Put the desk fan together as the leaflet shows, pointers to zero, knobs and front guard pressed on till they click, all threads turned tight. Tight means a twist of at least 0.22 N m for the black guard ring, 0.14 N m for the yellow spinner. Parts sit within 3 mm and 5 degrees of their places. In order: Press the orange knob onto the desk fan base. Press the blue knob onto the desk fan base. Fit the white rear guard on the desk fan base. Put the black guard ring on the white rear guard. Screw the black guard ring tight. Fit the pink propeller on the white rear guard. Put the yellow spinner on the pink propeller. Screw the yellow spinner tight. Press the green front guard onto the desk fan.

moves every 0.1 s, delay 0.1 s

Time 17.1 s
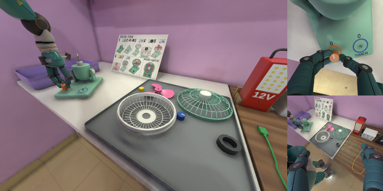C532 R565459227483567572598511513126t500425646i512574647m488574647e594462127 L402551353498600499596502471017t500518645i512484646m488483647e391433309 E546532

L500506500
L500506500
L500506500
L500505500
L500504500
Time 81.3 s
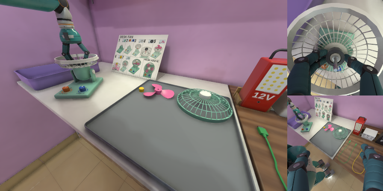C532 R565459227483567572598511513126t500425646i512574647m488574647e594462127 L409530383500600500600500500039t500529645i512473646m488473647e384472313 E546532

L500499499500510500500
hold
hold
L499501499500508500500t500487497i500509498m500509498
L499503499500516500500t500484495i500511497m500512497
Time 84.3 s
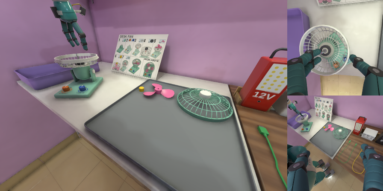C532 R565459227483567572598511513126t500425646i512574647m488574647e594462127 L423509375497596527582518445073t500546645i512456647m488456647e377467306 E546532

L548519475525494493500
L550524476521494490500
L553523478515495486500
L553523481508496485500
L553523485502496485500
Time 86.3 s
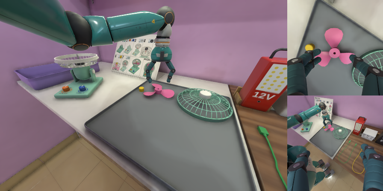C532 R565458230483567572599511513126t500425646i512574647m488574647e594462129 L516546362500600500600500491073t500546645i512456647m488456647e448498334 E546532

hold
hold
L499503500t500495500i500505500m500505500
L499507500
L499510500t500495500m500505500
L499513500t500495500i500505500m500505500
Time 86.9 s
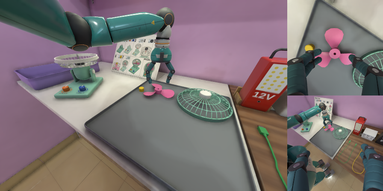C532 R565459227483567572598511513126t500425646i512574647m488574647e594462127 L516548360500600500600500492067t500543645i512459647m488459647e447499332 E546532

L499515500t500495500i500505500m500505500
L500515501t500495500i500505500m500505500
L501513501t500495500i500505500m500505500
L500512500t500495500i500505500m500505500
L500510499t500495500i500505500m500505500
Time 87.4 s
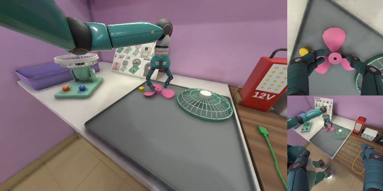C532 R565458227483567572598511513126t500425646i512574647m488574647e594462127 L516555360500600500600500492054t500536645i512465647m488465647e447501330 E546532

L500507499t500495500i500506500m500505500
L500503500t500495500i500506500m500505500
Lt500495500i500506500m500505500
Lt500495500i500506500m500505500
Lt500495500i500506500m500505500
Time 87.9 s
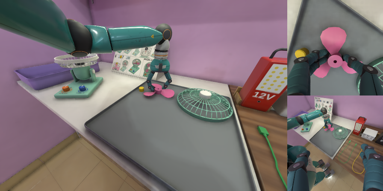C532 R565458227483567572598511513126t500425646i512574647m488574647e594462127 L516558360500600500600500492038t500528645i512474647m488472647e447502330 E546532

Lt500495500i500506500m500505500
Lt500495500i500506500m500505500
Lt500501500i500501500m500505500
Lt500498499i500502499m500502499
L500498500t500494498i500504498m500505498
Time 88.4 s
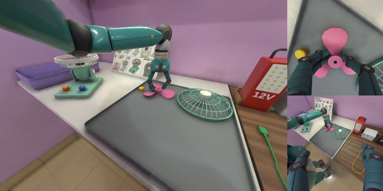C532 R565459227483567572598511513126t500425646i512574647m488574647e594462127 L515558360500600500600500492030t500525646i512479647m488477647e447502330 E546532

L500495500t500488496i500508497m500506497
L500490500m500507498
L500487500t500490497i500506498m500508498
L500486500t500492498m500509498e500498501
L500488500
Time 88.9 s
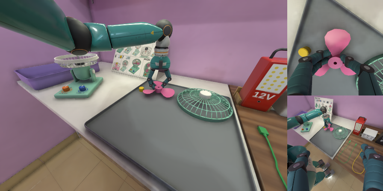C532 R565458227483567572598511513126t500425646i512574647m488574647e594462127 L515554360500600500600500492023t500520644i512483645m488478646e447501331 E546532

L500494500t500494498i500504499m500508498
hold
L500500500
hold
L500499500
L497497499501500499500
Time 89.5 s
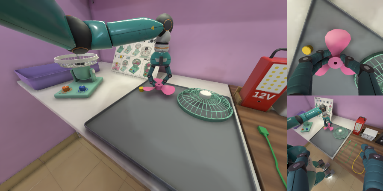C532 R565458227483567572598511513126t500425646i512574647m488574647e594462127 L516551360500600500600500492023t500521645i512483645m488478646e447500331 E546532

L492493499502499498500
L481487498505496496500
L470480496510494494500
L458475495515493491500
L450472494519492489500e425488487
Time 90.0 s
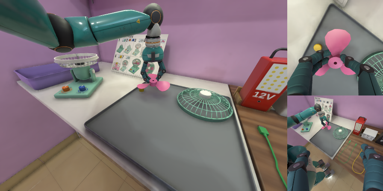C532 R565458230483567572598511513126t500425646i512574647m488574647e594462129 L505544361507599513600493497023t500521645i512483645m488478646e434499333 E546532

L446472495521491489500t500492498i500505499m500509498e423482480
L446472497521491490500e427468477
L450473499518491493500t500491498e438461477
L454474501514491496500t500491497i500506498m500510497e451467476
L454474504509491498500e461477474
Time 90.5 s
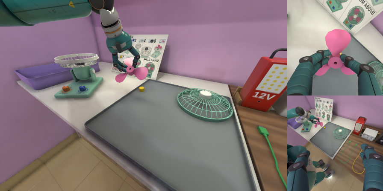C532 R565458227483567572598511513126t500425646i512574647m488574647e594462127 L476527359518583552596474509023t500521645i512484646m488478646e392483318 E546532

L450472507505490501500e465487473
L448471511502490502500e472492474
L448471513500489503500e477497477
L448472516496489503500
L448477520491489502500
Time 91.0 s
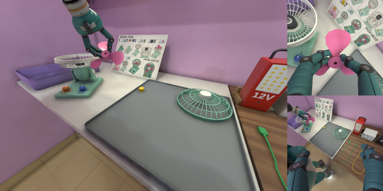C532 R565459227483567572598511513126t500425646i512574647m488574647e594462126 L451513364507581558594475523022t500520645i512484646m488478646e378479307 E546532

L446484524483489501500
L445492527476489500500
L451498527474491498500
L457502525475492497500
L462505524477492497500
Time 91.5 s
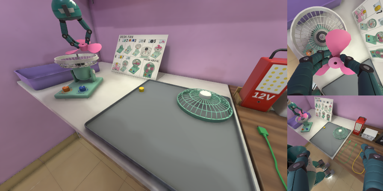C532 R565459227483567572598511513126t500425646i512574647m488574647e594462126 L421508377501598519587489549022t500520645i512484646m488478646e379473308 E546532

L465507523480493497500
L469509520485494497500
L478508514491495499500
L489506507496497500500
L496503502
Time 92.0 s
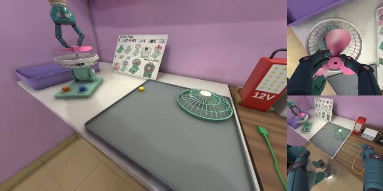C532 R565459227483567572599511513126t500425646i512574647m488574647e594462126 L408512385505600494581499558022t500520645i512484646m488478646e388464316 E546532

hold
hold
hold
L500501501
L499501502
L498502503500499500500
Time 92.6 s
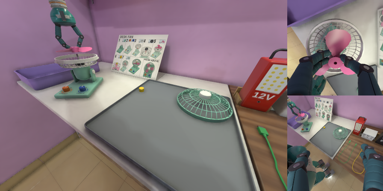C532 R565459227483567572598511513126t500425646i512574647m488574647e594462126 L407512385505600494581499558022t500520645i512484646m488478646e388464317 E546532

L498503503
L498504503500499500500
L499505502
L500505501
L500505500
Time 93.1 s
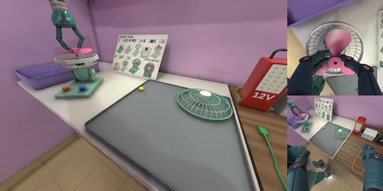C532 R565459227483567572598511513126t500425646i512574647m488574647e594462126 L407514386505600494580499559022t500520645i512484646m488478646e389465317 E546532

L500505500
L500506500
L500506500t500494499i500503500m500508498
L500506500
L500506500t500494498
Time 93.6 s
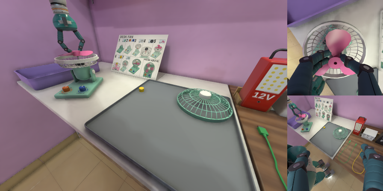C532 R565459227483567572598511513126t500425646i512574647m488574647e594462126 L406517386505600494580499559023t500521645i512484646m488479646e388467317 E546532

L500505500i500503499
L500506500
L500506500
L500506500
L500505500
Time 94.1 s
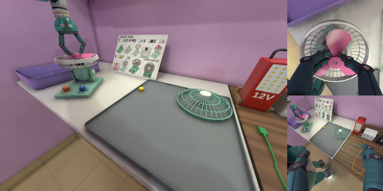C532 R565459227483567572598511513126t500425646i512574647m488574647e594462126 L407521386505600494580499559023t500521645i512484646m488479646e388468317 E546532

L500505500
L500506500
L500505500
L500504500
L500503500
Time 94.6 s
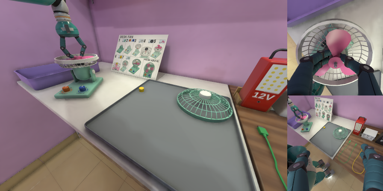C532 R565459227483567572598511513126t500425646i512574647m488574647e594462126 L407523386505600494580499559022t500521645i512484646m488479646e388469317 E546532

L500500500t500492498i500504499
Lm500509498
Li500504498
hold
hold
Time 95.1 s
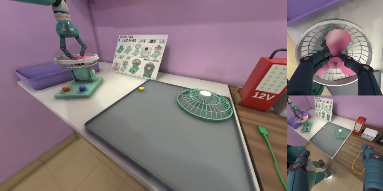C532 R565459227483567572598511513126t500425646i512574647m488574647e594462126 L407523386505600494580499559022t500521645i512484646m488479646e388469317 E546532

hold
Lt500493498i500503499m500507498
L500501500t500498499i500501499m500503499
Lt500501500i500499500m500499500
Lt500502500i500498500m500498500
Lt500503500i500497500m500497500
L500500500t500504500i500496500m500495500
L500495500t500511500i500486500m500488500
L501489500501500500500t500516500i500480501m500482500
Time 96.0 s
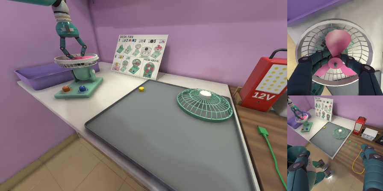C532 R565459227483567572598511513126t500425646i512574647m488574647e594462126 L407523386505600494580499559030t500525645i512481646m488475646e388469317 E546532

L507479498504498501500t500514500m500487500
L514473495508497502500i500489500
Re500500499 L523475492514495502500i500495500m500498500e482502484
L530479490520494503500
L534486488525493502500
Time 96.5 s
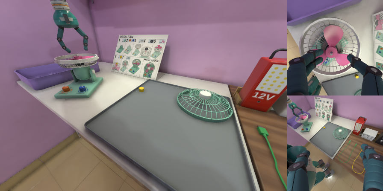C532 R565459227483567572598511513126t500425646i512574647m488574647e594462126 L414512384502599511577492563062t500540645i512461647m488461647e381468310 E546532

L539494486529492499500
L542501485530492497500
L547506484526492494500
L553513484522492490500
L554521484514493486500
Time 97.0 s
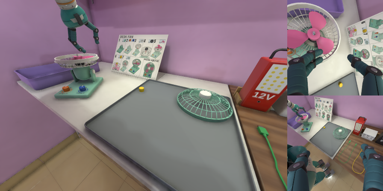C532 R565459227483567572598511513126t500425646i512574647m488574647e594462126 L433510379499583555567460562063t500540645i512461647m488460647e375476304 E546532

L551527485505495485500e515518513
L549531487496495486500
L549533487490495487500
L546532489484494491500e532507528
L544531490478494494500e539508530
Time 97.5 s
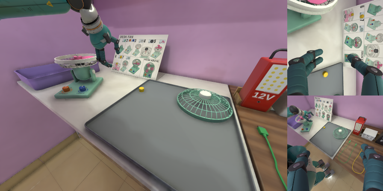C532 R565459227483567572599511513126t500425646i512574647m488574647e594462126 L462524371511578561547442566063t500540645i512461647m488460647e385485312 E546532

L541529492474493498500e546514529
L539527492472493501500
L539525493473493503500
L538525492475493505500
L533521493480494506500
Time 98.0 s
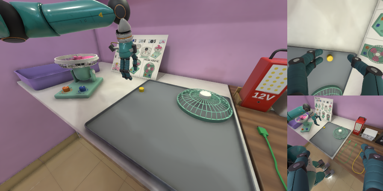C532 R565459227483567572599511513126t500425646i512574647m488574647e594462126 L484541366507598521534478591063t500540645i512461647m488460647e411494327 E546532

L522514496488496504500
L511507498495498502500
hold
L501501499
L500501500500500500500
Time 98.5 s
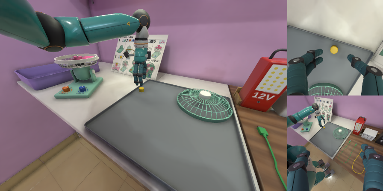C532 R565459227483567572599511513126t500425646i512574647m488574647e594462126 L494548363500600500529500596063t500540645i512461647m488460647e428499330 E546532

hold
hold
L499502500t500495500i500505500m500505500
L499506500
L499510500t500495500i500505500m500505500
